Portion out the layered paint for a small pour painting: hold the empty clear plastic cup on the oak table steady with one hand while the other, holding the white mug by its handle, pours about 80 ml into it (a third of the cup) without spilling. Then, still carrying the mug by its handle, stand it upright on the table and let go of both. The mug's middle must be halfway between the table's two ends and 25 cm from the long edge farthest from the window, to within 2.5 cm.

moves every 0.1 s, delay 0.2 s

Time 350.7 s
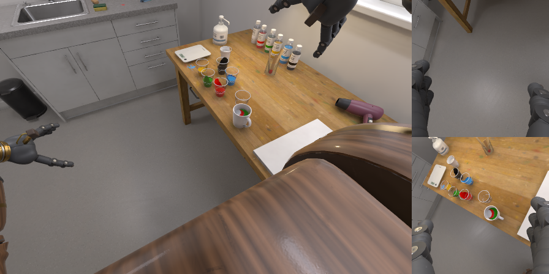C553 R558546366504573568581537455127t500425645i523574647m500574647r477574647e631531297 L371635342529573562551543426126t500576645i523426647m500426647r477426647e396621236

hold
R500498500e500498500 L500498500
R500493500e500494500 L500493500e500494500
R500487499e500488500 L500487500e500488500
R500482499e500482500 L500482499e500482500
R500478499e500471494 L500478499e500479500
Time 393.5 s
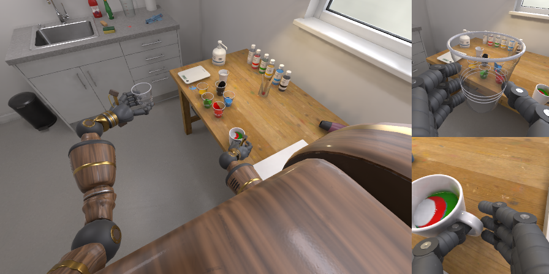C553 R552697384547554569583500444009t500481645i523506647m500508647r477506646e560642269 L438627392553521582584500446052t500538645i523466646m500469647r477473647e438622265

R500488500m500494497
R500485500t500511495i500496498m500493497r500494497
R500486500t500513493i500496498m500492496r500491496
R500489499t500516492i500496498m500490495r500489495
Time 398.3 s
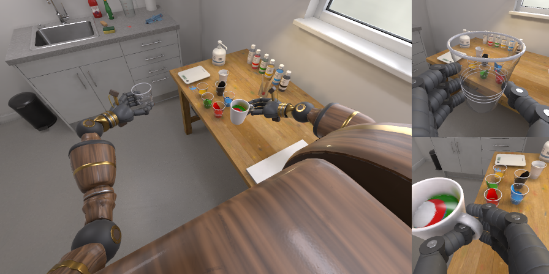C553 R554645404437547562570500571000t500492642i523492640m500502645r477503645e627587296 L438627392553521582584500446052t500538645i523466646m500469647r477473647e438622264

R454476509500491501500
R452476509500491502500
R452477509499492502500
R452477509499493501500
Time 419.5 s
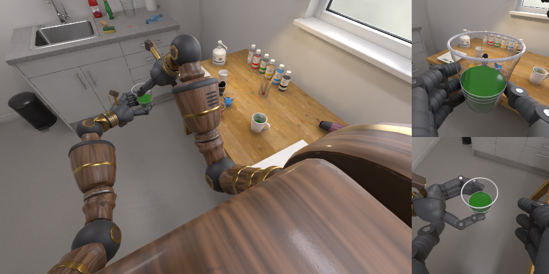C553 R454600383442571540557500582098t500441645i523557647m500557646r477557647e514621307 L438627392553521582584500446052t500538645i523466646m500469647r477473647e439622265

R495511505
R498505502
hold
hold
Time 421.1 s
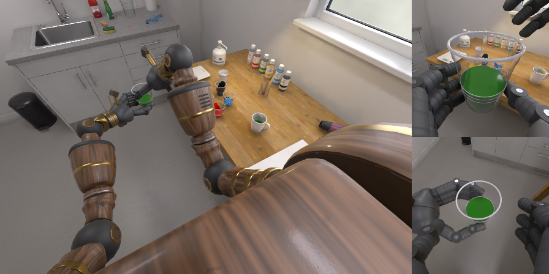C553 R450607387442571540557500582098t500441645i523557647m500557646r477557647e512621305 L438627392553521582584500446052t500538645i523466646m500469647r477473647e438622265

R486516509i500495500m500494500r500496500
R484519510i500495500m500494500r500496500
R485517509t500502500i500495500r500496500
R489513507t500503500i500495500m500495500r500496500
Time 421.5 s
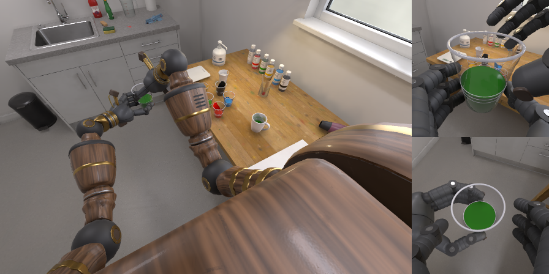C553 R445613391442571540557500582087t500446645i523551647m500550646r477552647e511621305 L438627392553521582584500446052t500538645i523466646m500469647r477473647e439622265

R494507504t500504500i500495500m500495500r500496500
R497503502t500504500i500495500m500495500r500496500
Rt500504500i500495500m500495500r500495500
Rt500504500i500495500m500495500r500495500
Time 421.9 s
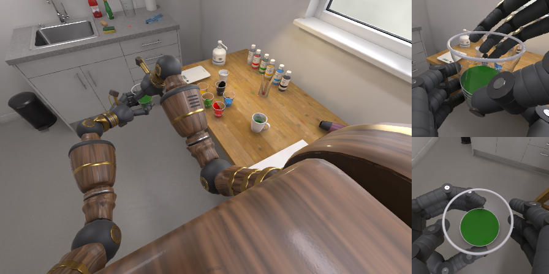C553 R441618393442571540557500582078t500449645i523546647m500544646r477548647e510620305 L438627392553521582584500446052t500538645i523466646m500469647r477473647e439622264

Rt500504500i500495500m500495500r500495500
Rt500504500i500495500m500495500r500495500
Rt500504500i500495500m500495500r500495500
Rt500505500i500495500m500495500r500495500
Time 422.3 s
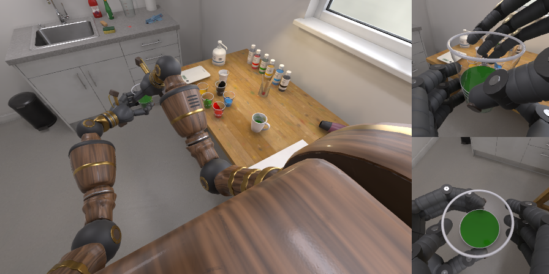C553 R440618394442571540557500582069t500453645i523540647m500539646r477543647e510620305 L438627392553521582584500446052t500538645i523466646m500469647r477473647e439622265

Rt500505500i500495500m500495500r500495500
Rt500501500i500495500m500501500r500495500
Ri500495500m500501500r500495500
Rt500499500i500499500r500495500
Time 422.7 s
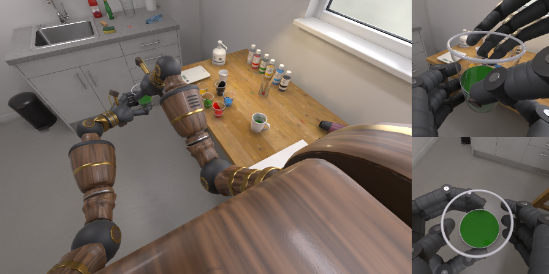C553 R440618394442571540557500582063t500456645i523535647m500536647r477537647e510620305 L438627392553521582584500446052t500538645i523466646m500469647r477473647e439622265

Rr500495500
Rr500495500
Rr500495500
Rt500504500i500498500m500498500r500499500
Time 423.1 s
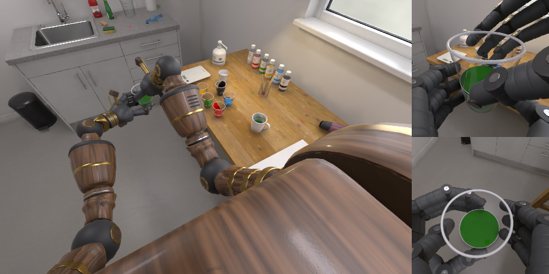C553 R440618394442571540557500582065t500455645i523534647m500537647r477532647e510620305 L438627392553521582584500446052t500539645i523466646m500469647r477473647e439622264

Rt500507500i500496499m500497500r500498499
Ri500497499
Ri500496500m500497500r500497499
hold
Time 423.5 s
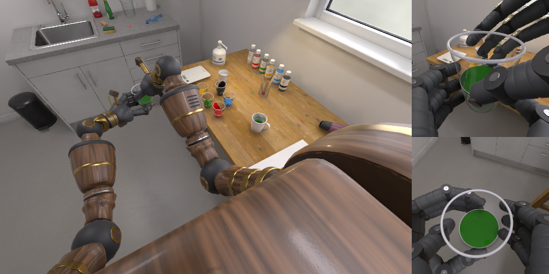C553 R440618394442571540557500582063t500456645i523533647m500536647r477532647e510620305 L438627392553521582584500446052t500539645i523466646m500469647r477473647e439622264

Ri500496500r500496500 Lt500496500i500501500m500502500r500501500
Lt500505501i500492501m500491501r500489501
Lt500515500i500482500m500480500r500476500
Lt500518500i500480500m500479500r500475500
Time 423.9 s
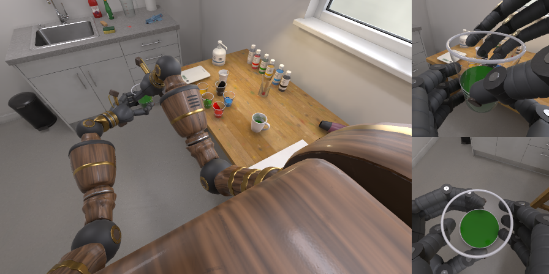C553 R440618394442571540557500582062t500457645i523533647m500536647r477532647e510620305 L438627392553521582584500446052t500539645i523466647m500469647r477473647e439622264

Lm500482499r500480499
hold
hold
Rt500507499m500497499r500496499
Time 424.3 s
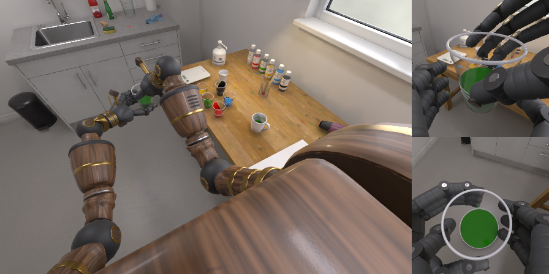C553 R440618394442571540557500582061t500457645i523532647m500535647r477531647e510620305 L438627392553521582584500446089t500554645i523446647m500447647r477448647e439622265

hold
hold
hold
hold
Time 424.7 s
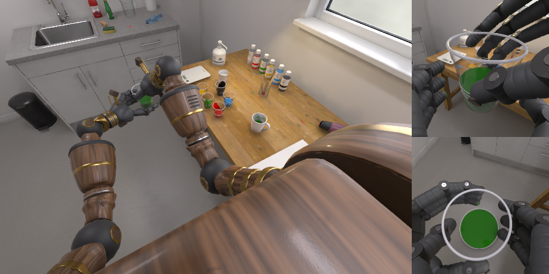C553 R440618394442571540557500582060t500458645i523532647m500535646r477531647e510620305 L438627392553521582584500446094t500556645i523445647m500445647r477445647e439622265

L499499498
L497498494
R502499501 L494496488
R503499504 L489495483
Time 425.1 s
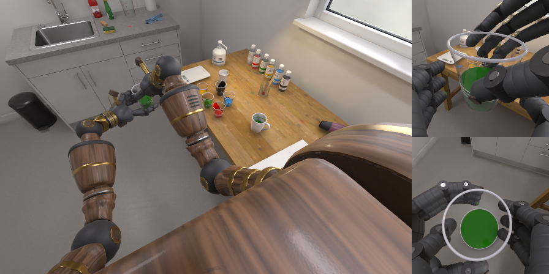C553 R440618394442571540557500582060t500458645i523532647m500535646r477531647e510620305 L438627392553521582584500446095t500557645i523445647m500445647r477445647e438622264

R505499509 L486494479
R508499515 L486494476
R514499519 L486494476
R521500521 L487494478
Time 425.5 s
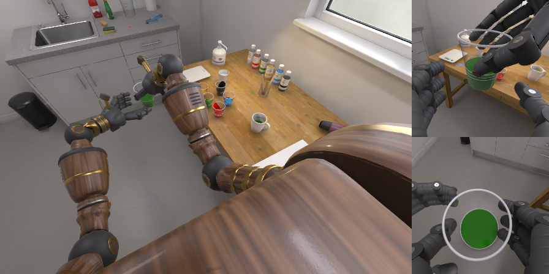C553 R442618397442571540557500582060t500458645i523532647m500535646r477531647e511619307 L433625384553521582584500446095t500557645i523445647m500445647r477445647e437626259

R530501521500501500500 L489495482
R538503519500503500500 L493496487
R543506516500505500500 L496498492
R546509515500507500500
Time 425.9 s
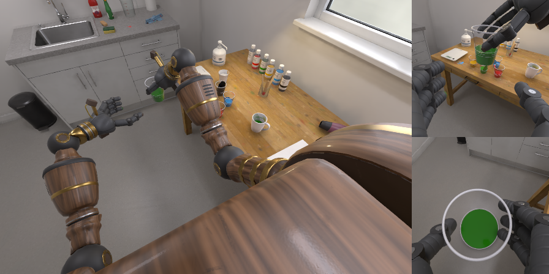C553 R453619406443571541558500581060t500458645i523532647m500535646r477531647e520618315 L427623375553521582584500446095t500557645i523445647m500445647r477445647e434630252

R548512514501508500500
R548516513501510500500
R547518511500511500500
R545519510500512500500i500496499m500497500
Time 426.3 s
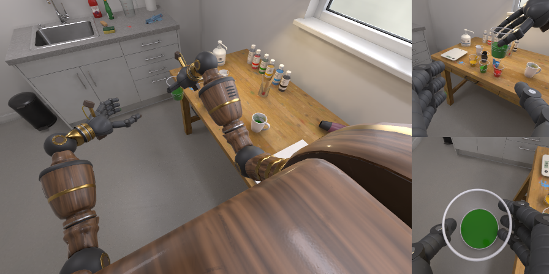C553 R474624413448571547567500574060t500458645i523532647m500535646r477531647e536622317 L426623374553521582584500446095t500557645i523445647m500445647r477445647e433630251

R545521509500513500500
R544524508500513500500
R544525507500513500500
R543527506500514499500
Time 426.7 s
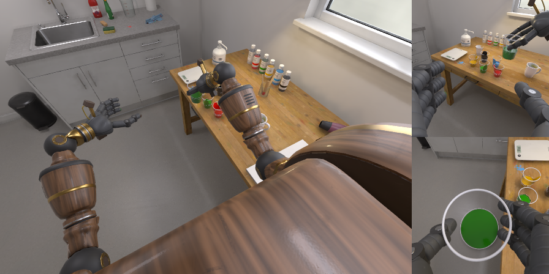C553 R494633418457571556580500560059t500458645i523532647m500535646r477531647e552625315 L426623374553521582584500446095t500557645i523445647m500445647r477445647e433630251

R542528506500514499500
R540530505500514500500 L500499499
R539532505501514500500
R538533505501514500500
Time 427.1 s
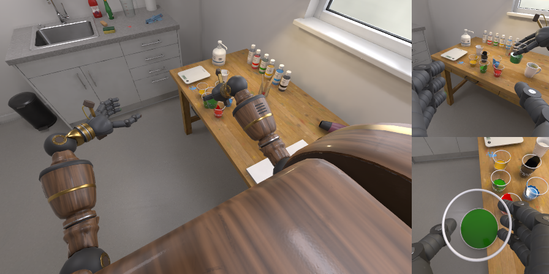C553 R514646421470571564591500543059t500458645i523532647m500535646r477530647e566627310 L426622374553521582584500446095t500557645i523445647m500445647r477445647e432630251

R537534505500513500500
R535537504500512500500
R533539504500511499500
R530540505500510499500
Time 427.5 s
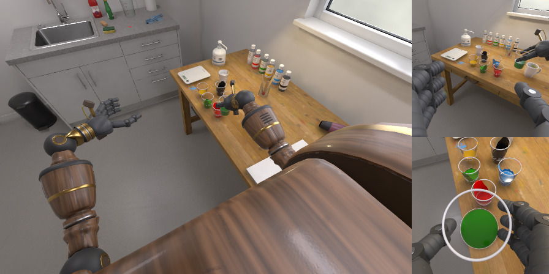C553 R531661423483571569597500523059t500458645i523532647m500535646r477530647e573628305 L426622374553521582584500446095t500557645i523445647m500445647r477445647e432630251

R527542505500509500500
R525544504500507500500
R520541504500505500500
R513534504
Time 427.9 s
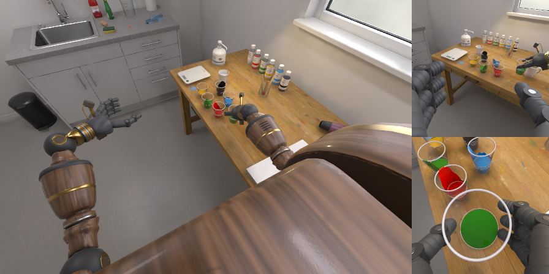C553 R544680425494571570600500509059t500458645i523532647m500535646r477530647e574629303 L426622374553521582584500446095t500557645i523445647m500445647r477445647e433630251

R506524503
R503515501
R501508500
R501505499
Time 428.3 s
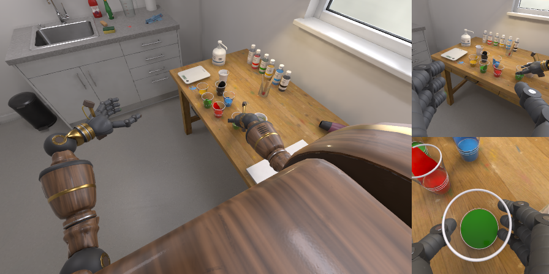C553 R549694427496571570600500506059t500458645i523532647m500535646r477530647e571629305 L426622373553521582584500446095t500557645i523445647m500445647r477445647e433630251

R501504500
R501503500
R500502500
hold
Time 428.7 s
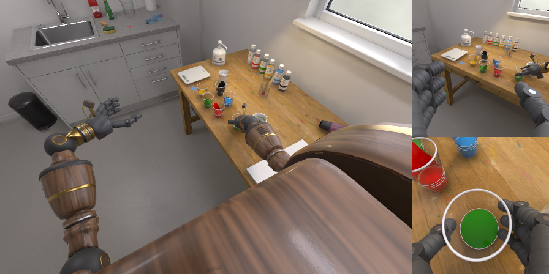C553 R550697427496571570600500506059t500458645i523532647m500535646r477530647e569629306 L426622374553521582584500446095t500557645i523445647m500445647r477445647e433630251

hold
hold
hold
Rt500505500i500497500m500498500
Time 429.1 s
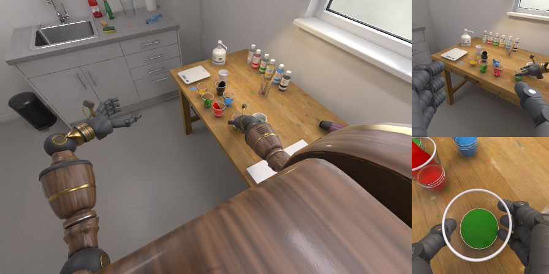C553 R550697427496571570600500506059t500458645i523532647m500535646r477530647e569629307 L426622374553521582584500446095t500557645i523445647m500445647r477445647e433630251

Rt500502500i500499500m500499500r500499500
Rt500499500i500501500m500501500r500501500
Rt500498500i500502500m500502500r500502500
Rt500497500i500504500m500504500r500504500
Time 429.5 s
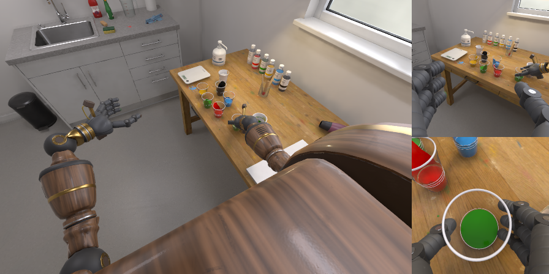C553 R550697427496571570600500506060t500458645i523532647m500535646r477531647e569629307 L426622374553521582584500446095t500557645i523445647m500445647r477445647e433630251

Rt500496500i500505500m500505500r500505500
Rt500488500i500516500m500513500r500517500
Rt500484500i500520500m500517500r500521500
Rt500488500
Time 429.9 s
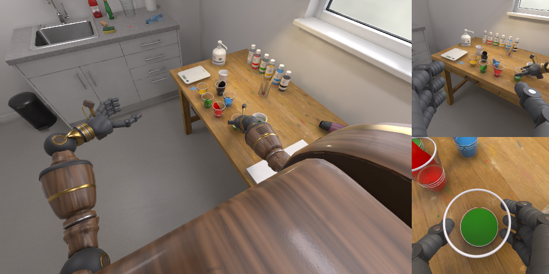C553 R550697427496571570600500506068t500454645i523536647m500539646r477535647e569629307 L426622374553521582584500446095t500557645i523445647m500445647r477445647e433630251

Rt500496500
hold
Rt500501500
hold
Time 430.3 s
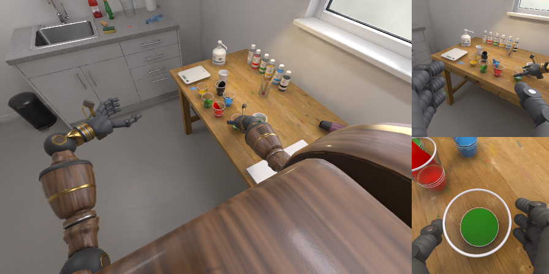C553 R550697427496571570600500506095t500442645i523554647m500554647r477554647e569629307 L426622374553521582584500446095t500557645i523445647m500445647r477445647e433630251

hold
hold
hold
hold
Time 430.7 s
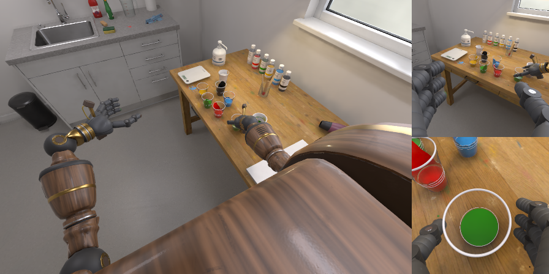C553 R550697427496571570600500506094t500444645i523555647m500555647r477554647e569629307 L426622374553521582584500446095t500557645i523445647m500445647r477445647e433630251

R500498499
R500496497
R501493492
R501489488
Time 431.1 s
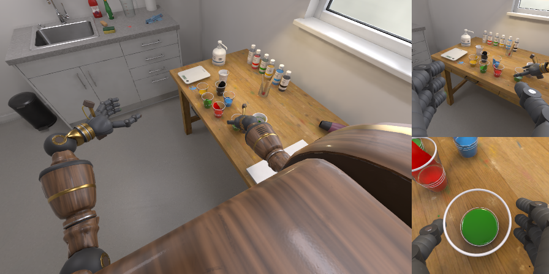C553 R550697427496571570600500506094t500443645i523555647m500555647r477554647e569629306 L426622374553521582584500446095t500557645i523445647m500445647r477445647e433630251

R501484485
R502481482
R501479481
R501476481
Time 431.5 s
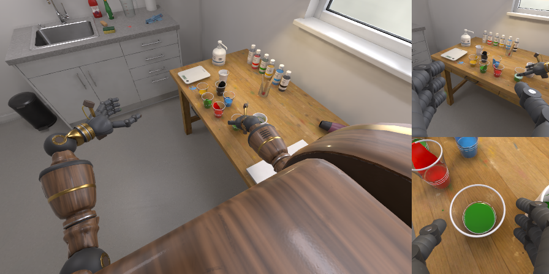C553 R550691421496571570600500506094t500443645i523555647m500555647r477554647e574630301 L426622374553521582584500446095t500557645i523445647m500445647r477445647e433630251

R501472480
R501469480
R501469481
R501470483
